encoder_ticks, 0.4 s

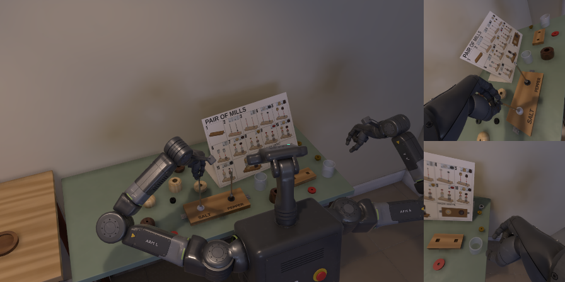R joints 118 107 -66 113 -77 83 -146, 371 -471 175, 12 37 -92, 95 -30 0, 16, tips 15 25 124, 15 69 125, 6 44 74, -10 40 66, -21 39 59. L joints 113 54 -54 120 100 -92 31, 419 159 203, 0 0 -100, -76 65 0, 0, tips 15 -37 124, 24 -57 126, 6 -47 124, -10 -41 59, -21 -41 54. Torso joints 136. Base. Camera -531 452 1164, 73 -27 -63, -36 -93 -2
3387,3265,1299,3329,1170,2994,388,16,15,25,124,15,69,125,6,44,74,-10,40,66,-21,39,59,3337,2662,1435,3418,3181,1003,2398,0,15,-37,124,24,-57,126,6,-47,124,-10,-41,59,-21,-41,54,136,0,0,2048

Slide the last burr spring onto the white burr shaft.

3387,3265,1299,3329,1170,2994,388,15,15,26,124,15,68,125,6,44,75,-10,40,66,-21,39,59,3330,2666,1433,3426,3177,1009,2399,0,17,-41,124,23,-52,124,6,-47,124,-10,-41,60,-21,-40,54,136,0,0,2048
